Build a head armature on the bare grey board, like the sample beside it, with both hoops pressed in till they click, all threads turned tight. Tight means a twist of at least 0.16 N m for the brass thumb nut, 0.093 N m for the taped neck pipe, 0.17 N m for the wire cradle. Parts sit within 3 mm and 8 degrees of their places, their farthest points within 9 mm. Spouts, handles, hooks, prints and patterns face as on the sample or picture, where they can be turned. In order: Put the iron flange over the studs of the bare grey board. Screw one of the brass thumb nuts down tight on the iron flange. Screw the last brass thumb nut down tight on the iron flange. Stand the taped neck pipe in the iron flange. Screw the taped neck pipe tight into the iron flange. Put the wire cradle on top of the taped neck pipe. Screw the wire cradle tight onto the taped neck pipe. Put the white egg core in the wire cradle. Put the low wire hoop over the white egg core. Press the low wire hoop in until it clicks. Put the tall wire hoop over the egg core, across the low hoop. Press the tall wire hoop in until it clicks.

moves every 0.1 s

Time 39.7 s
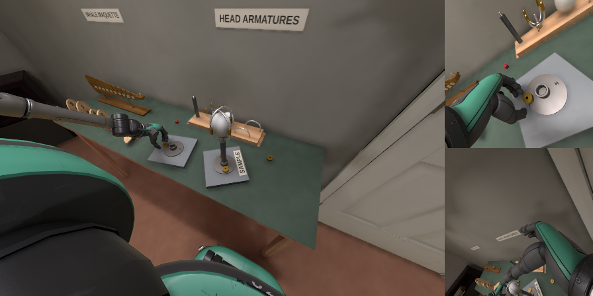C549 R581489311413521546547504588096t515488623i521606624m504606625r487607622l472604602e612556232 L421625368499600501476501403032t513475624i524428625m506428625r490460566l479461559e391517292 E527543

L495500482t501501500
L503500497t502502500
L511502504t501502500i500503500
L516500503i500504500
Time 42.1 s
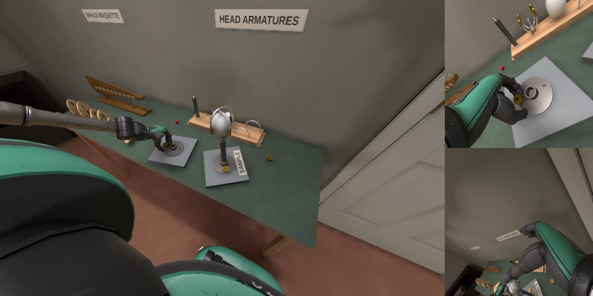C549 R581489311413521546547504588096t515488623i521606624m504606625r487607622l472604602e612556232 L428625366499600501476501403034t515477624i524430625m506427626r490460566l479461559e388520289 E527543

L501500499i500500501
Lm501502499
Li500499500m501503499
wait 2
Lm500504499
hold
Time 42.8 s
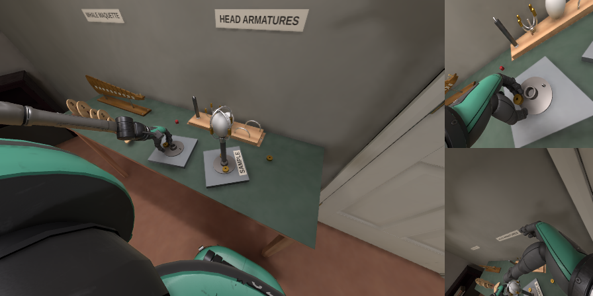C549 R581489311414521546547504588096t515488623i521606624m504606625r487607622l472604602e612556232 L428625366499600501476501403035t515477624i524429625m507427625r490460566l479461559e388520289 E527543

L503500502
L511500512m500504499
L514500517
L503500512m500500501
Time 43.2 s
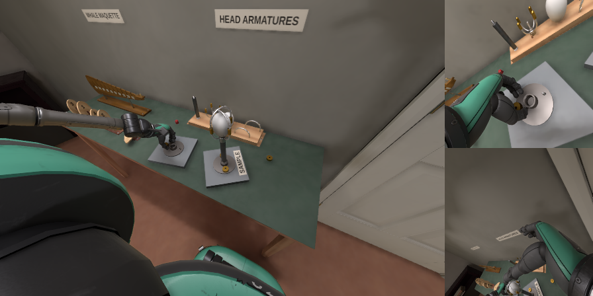C549 R581489311414521546547504588096t515488623i521606624m504606625r487607622l472604602e612556232 L431625369499600501476500403033t515477624i524429625m507431625r490460566l479461559e389524291 E527543

L489499504m500498500
L482499504m500498500
L483499509
L489500516t495496499
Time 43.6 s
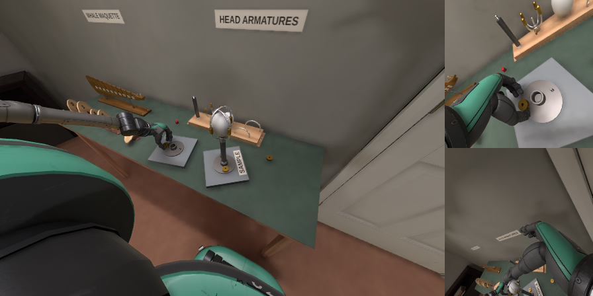C549 R581489311413521546547504588096t515488623i521606624m504606625r487607622l472604602e612556232 L426625372499600500476500403041t518484625i524429625m507429625r490460566l479461559e389523292 E527543

L492499513t495493499
L489499491t497490499
L484499469t500489499
L488499470t501496500
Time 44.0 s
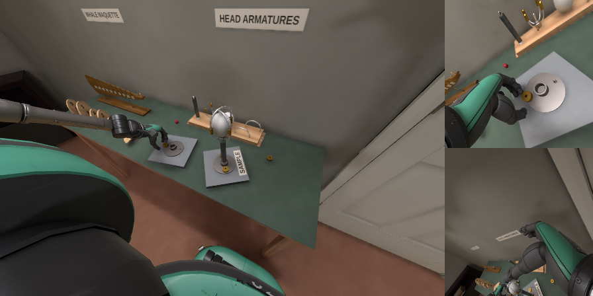C549 R581489311413521546547504588096t515488623i521606624m504606625r487607622l472604602e612556231 L421625367499600501476501403032t513475624i524429625m507429625r490460566l479461559e389519290 E527543

L498499486t502501500
L507500500
L513501504i499504500
L517500501i500504500
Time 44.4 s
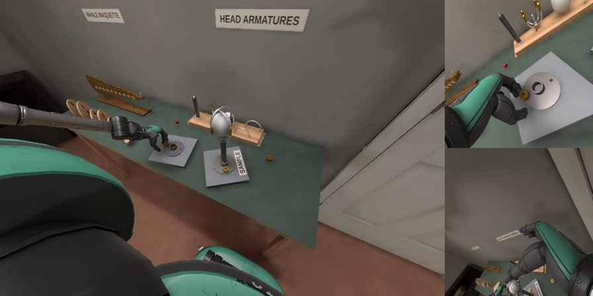C549 R581489311414521546547504588096t515488623i521606624m504606625r487607622l472604602e612556232 L424625367499600501476501403034t515477624i523427626m507429625r490460566l479461559e388519288 E527543

L519499497t500501500i500504500
L521499505
L521500516
L508501514i500499500
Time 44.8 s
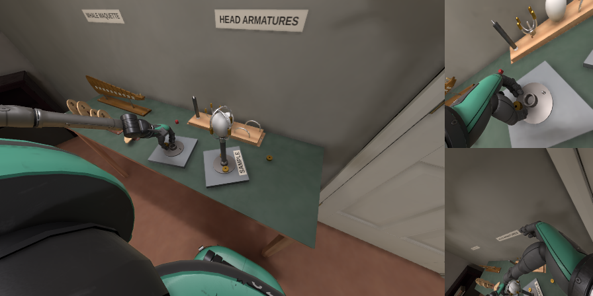C549 R581489311414521546547504588096t515488623i521606624m504606625r487607622l472604602e612556232 L432625370499600501476500403033t515478624i524430625m507429625r490460566l479461559e388524290 E527543

L492500506
L483499503
L482499507t497499500
L487499514t496497500
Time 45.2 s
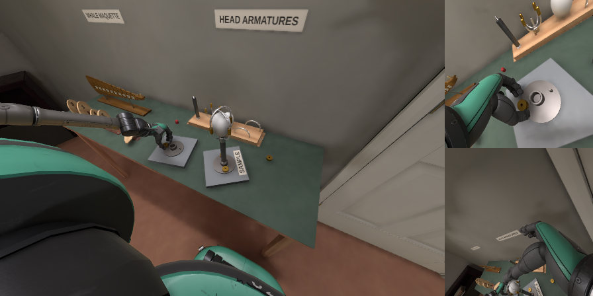C549 R581489311413521546547504588096t515488623i521606624m504606625r487607622l472604602e612556232 L427625371500600500476500403039t518482625i524429625m507429625r490460566l479461559e388524291 E527543

L491499517t495494500
L490500497t496491499
L484499471t499489499
L487499467t501495500
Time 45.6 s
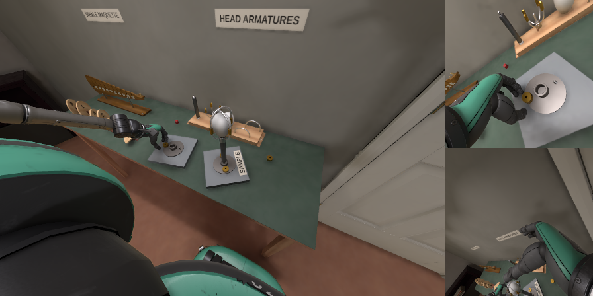C549 R581489311413521546547504588096t515488623i521606624m504606625r487607622l472604602e612556231 L421625367499600501476501403032t513476624i524429625m507429625r490460566l479461559e388520289 E527543

L496498484t502500500
L506500499t502503501
L513501504t501503500
L518501502t501502500i500503500
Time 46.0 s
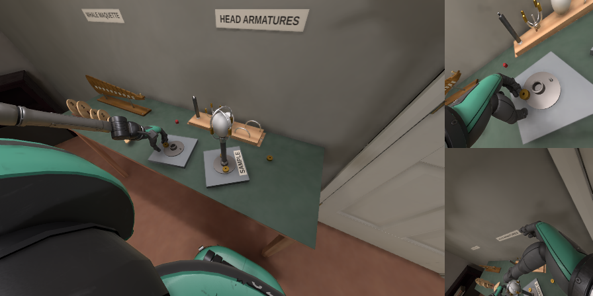C549 R581489311414521546547504588096t515488623i521606624m504606625r487607622l472604602e612556232 L424625367499600501476501403035t515477625i523427626m507429625r490460566l479461559e388519288 E527543

L519500497
L520499504i500503500
L521499516i500503499
L510500515i500500499
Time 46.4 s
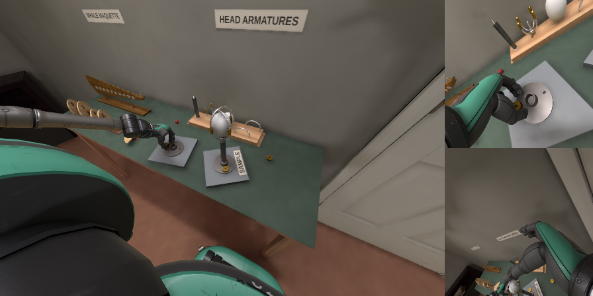C549 R581489311413521546547504588096t515488623i521606624m504606625r487607622l472604602e612556232 L431625369499600501476501403034t515478624i523430626m507429625r490460566l479461559e388525290 E527543

L494500506i500499500
L483499503
L482499507t498499500
L486499514t496497500
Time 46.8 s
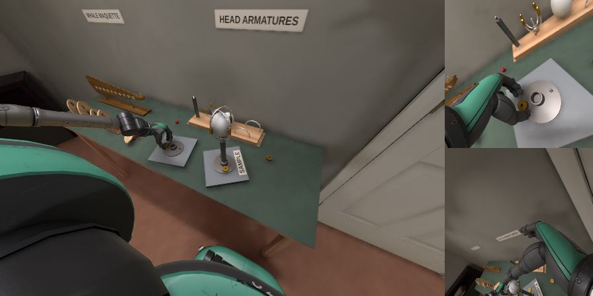C549 R581489311413521546547504588096t515488623i521606624m504606625r487607622l472604602e612556232 L426625372499600500476500403040t518484625i523429626m507429625r490460566l479461559e388524291 E527543

L491500517t495494499
L490500499t496490499
L485500471t499489499
L487498467t501493499
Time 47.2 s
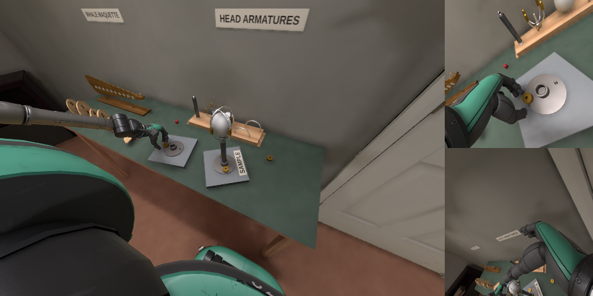C549 R581489311413521546547504588096t515488623i521606624m504606625r487607622l472604602e612556231 L421625367499600501476501403032t513476624i523429626m507429625r490460566l479461559e388521289 E527543

L496498482t501500500
L506500499t502502500
L513501504t501503500
L517500502t501502500i501504499
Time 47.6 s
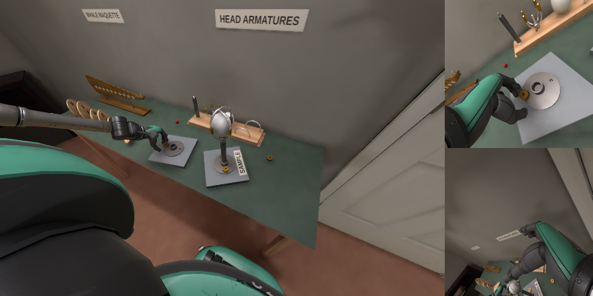C549 R581489311414521546547504588096t515488623i521606624m504606625r487607622l472604602e612556232 L424625367499600501476501403034t515477624i523427626m507429625r490460566l479461559e388520288 E527543

L518500498i501504499
L520500504
L521500515
L510500515i500499500
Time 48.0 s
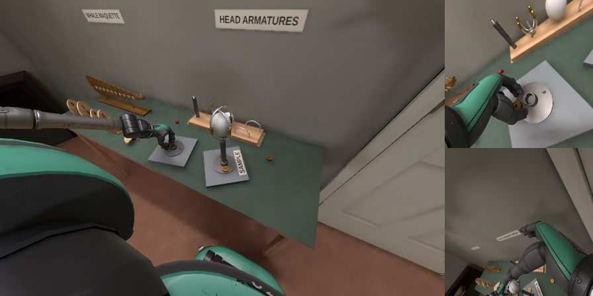C549 R581489311414521546547504588096t515488623i521606624m504606625r487607622l472604602e612556232 L431625370499600501476501403033t515477624i524430625m507429625r490460566l479461559e387525290 E527543

L494500506
L484499503
L482499507
L486499514t496498500
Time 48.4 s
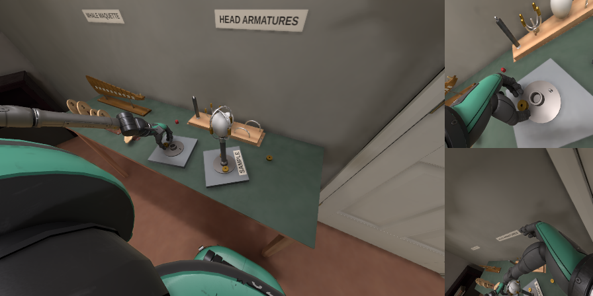C549 R581489311413521546547504588096t515488623i521606624m504606625r487607622l472604602e612556232 L426625372499600500476500403040t518484625i524429625m507429625r490460566l479461559e388525290 E527543

L491500517t495494499
L490499499t495491499
L485499472t498489499
L486498467t501493499
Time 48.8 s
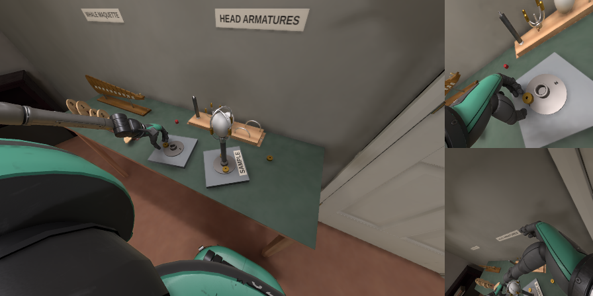C549 R581489311413521546547504588096t515488623i521606624m504606625r487607622l472604602e612556231 L421625367499600501476501403032t512476624i524429625m507429625r490460566l479461559e388521289 E527543

L496499482t502500500
L506500499
L513501504
L517500501i500504500
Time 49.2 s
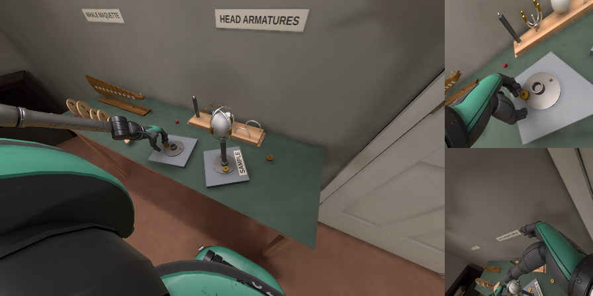C549 R581489311414521546547504588096t515488623i521606624m504606625r487607622l472604602e612556232 L424625367499600501476501403034t514477624i524427625m507429625r490460566l479461559e388520287 E527543

L518500497t501501500i500504500
L512499496
hold
L501500499i499500500m500501500
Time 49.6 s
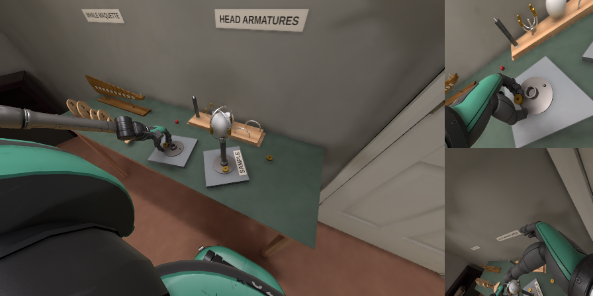C549 R581489311413521546547504588096t515488623i521606624m504606625r487607622l472604602e612556232 L427625366499600501476501403034t515477624i524430625m507427625r490460566l479461559e387522288 E527543

Li500499500m500502500
Lm500503500
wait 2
L509500510m500504500
L516500518
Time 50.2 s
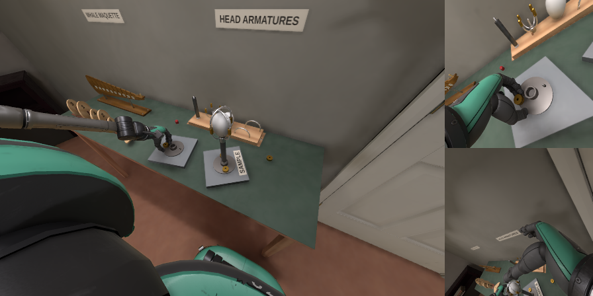C549 R581489311414521546547504588096t515488623i521606624m504606625r487607622l472604602e612556232 L428625367499600501476501403034t515477624i524429625m507429626r490460566l479461559e387523288 E527543

L508500515m500502500
L492499505m500499500
L483498503t499500500
L482499507m500498500
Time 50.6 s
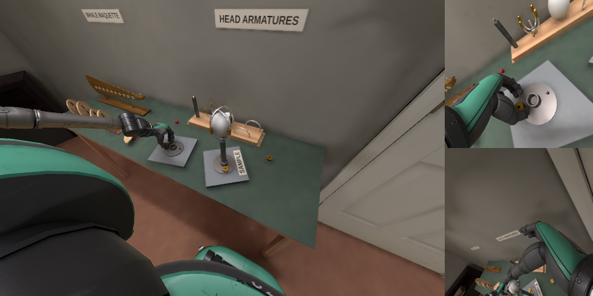C549 R581489311413521546547504588096t515488623i521606624m504606625r487607622l472604602e612556232 L428625370500600500476500403036t519480625i524429625m507430626r490460566l479461559e387525290 E527543

L488500515t495497500
L492500515t494494500
L489500493t496490499
L484499469t499489499
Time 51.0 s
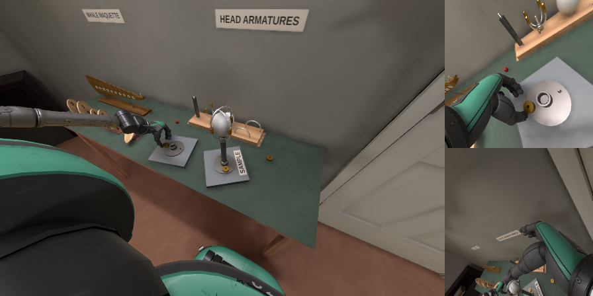C549 R581489311414521546547504588096t515488623i521606624m504606625r487607622l472604602e612556232 L424625373500600501476500403036t512480625i524429625m507428626r490460566l479461559e388525290 E527543

L487498469t501495499
L498498486t502501500
L508500500
L514501503i500504499
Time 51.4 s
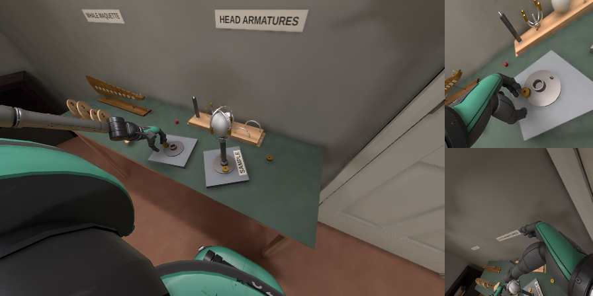C549 R581489311413521546547504588096t515488623i521606624m504606625r487607622l472604602e612557232 L421625366499600501476501403034t514476624i523426626m507428626r490460566l479461559e387520287 E527543

L517500500
L519500498t501501500i500504499
L521500507
L520500517i500503500
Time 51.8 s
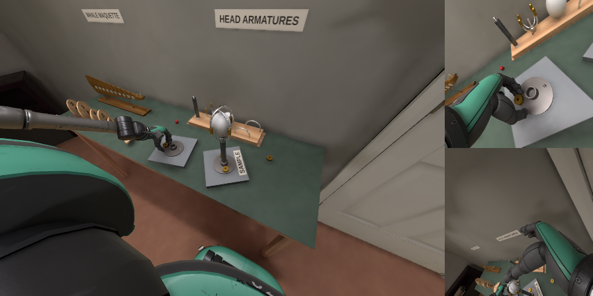C549 R581489311413521546547504588096t515488623i521606624m504606625r487607622l472604602e612556232 L428625367499600501476501403034t515478624i523430625m506428626r490460566l479461559e387524288 E527543

L507500514i500500501
L492500505i500499500
L483499503i500499500
L483499507t496499500i500499500
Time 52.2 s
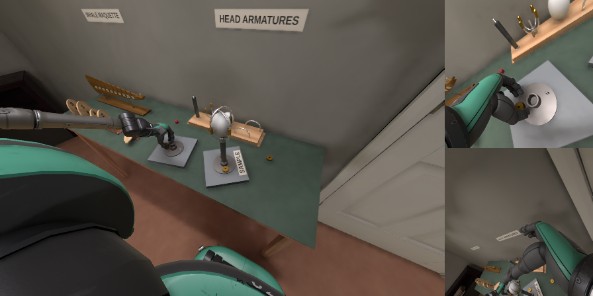C549 R581489311413521546547504588096t515488623i521606624m504606625r487607622l472604602e612556232 L429625370500600500476500403035t519479624i523430625m506428626r490460566l479461559e387526289 E527543

L487499514
L491500515t494494499
L488500494t495490499
L484499469t499489499
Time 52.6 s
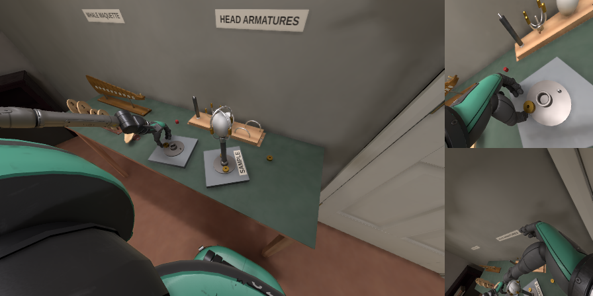C549 R581489311414521546547504588096t515488623i521606624m504606625r487607622l472604602e612556232 L425625374500600500476500403039t513483625i524429625m506428626r490460566l479461559e388526290 E527543

L488498468t501495500
L498498486t502500500
L508500501t502502500
L513501504i500504499
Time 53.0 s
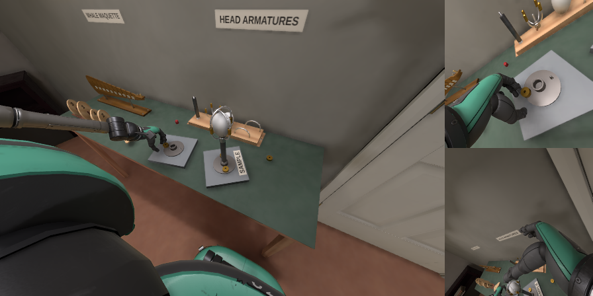C549 R581489311413521546547504588096t515488623i521606624m504606625r487607622l472604602e612557232 L421625366499600501476501403034t514476624i523426626m506428626r490460566l479461559e387520287 E527543

L518500501t501502500i501504499
L519500498
L521499506
L519500516
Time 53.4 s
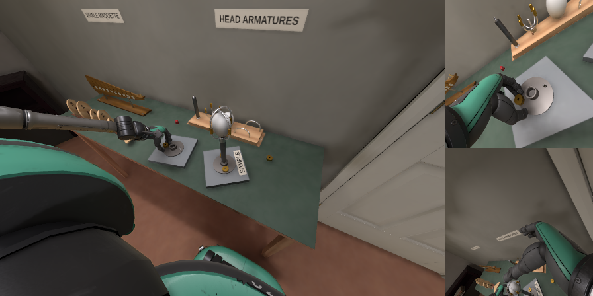C549 R581489311413521546547504588096t515488623i521606624m504606625r487607622l472604602e612556232 L428625367499600501476501403034t515478624i524430625m506428626r490460566l479461559e387524288 E527543

L507501514i500499500
L492500506
L484499504
L483499508
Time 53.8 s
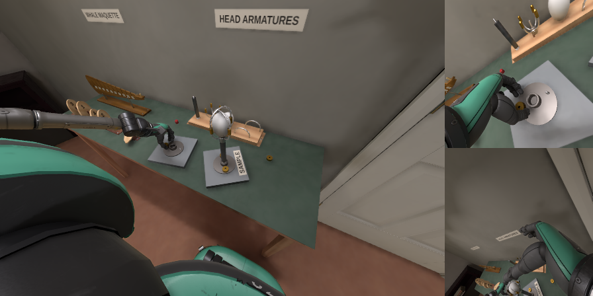C549 R581489311413521546547504588096t515488623i521606624m504606625r487607622l472604602e612556232 L428625370500600500476500403037t519481625i524429625m506428626r490460566l479461559e387526289 E527543

L487499514t495496500
L491500514t494493499
L488500493t495489499
L484499469t499489499
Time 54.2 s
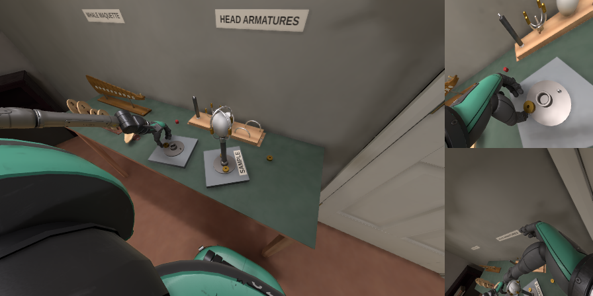C549 R581489311414521546547504588096t515488623i521606624m504606625r487607622l472604602e612556232 L424625373500600501476500403036t512480624i524429625m506428626r490460566l479461559e388526289 E527543

L488498469t501495500
L499498486t502501500
L508500500t502503500i500502500
L513501504i500504500
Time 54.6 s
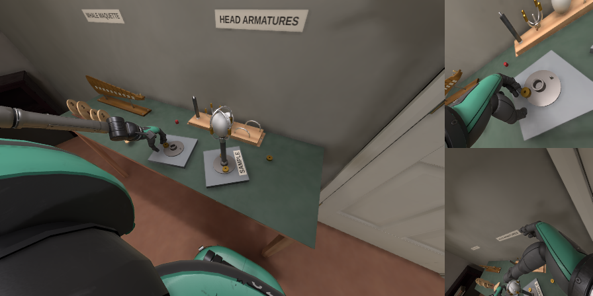C549 R581489311413521546547504588096t515488623i521606624m504606625r487607622l472604602e612556232 L421625366499600501476501403034t514476624i523426625m506428626r490460566l479461559e387520287 E527543

L518500501i500504500
L519500498i500504500
L521499506i500504500
L519499517i500502500
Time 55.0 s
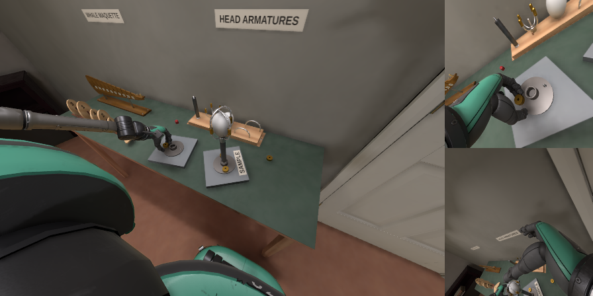C549 R581489311413521546547504588096t515488623i521606624m504606625r487607622l472604602e612556232 L428625367499600501476501403034t514478624i524430626m506428626r490460566l479461559e387524288 E527543

L507500514i500499500
L492501505
L483499504
L483499508
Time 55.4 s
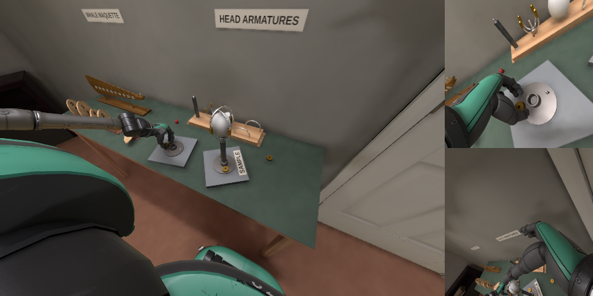C549 R581489311413521546547504588096t515488623i521606624m504606625r487607622l472604602e612556232 L428625370500600500476500403037t518481625i524429626m506428626r490460566l479461559e387526289 E527543

L488499515t496496500
L491500515
L488500493t497489499
L484499468t500488499
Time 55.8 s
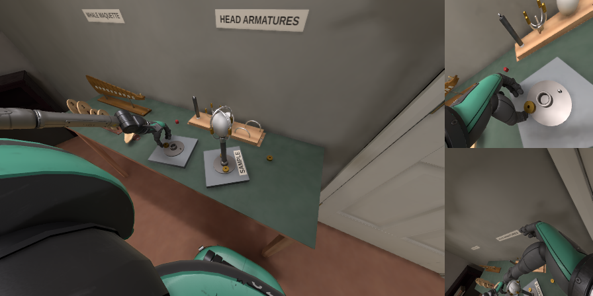C549 R581489311414521546547504588096t515488623i521606624m504606625r487607622l472604602e612556232 L424625373500600501476500403036t513480625i524429626m506428626r490460566l479461559e387526289 E527543

L488498468t501494499
L498498486t501501500
L507501501
L513501504t501503500i500504499
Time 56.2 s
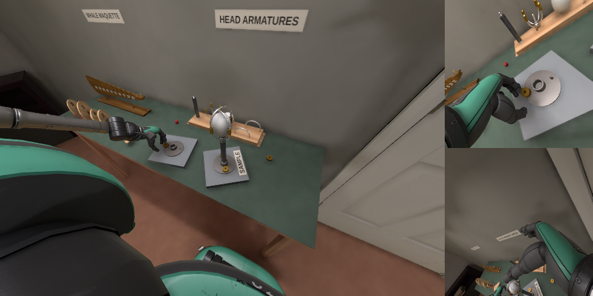C549 R581489311413521546547504588096t515488623i521606624m504606625r487607622l472604602e612557232 L421625366499600501476501403034t514476624i523426626m506428626r490460566l479461559e387520287 E527543

L517500500t501502500i501504499
L518499496i501504499
L512499496
hold
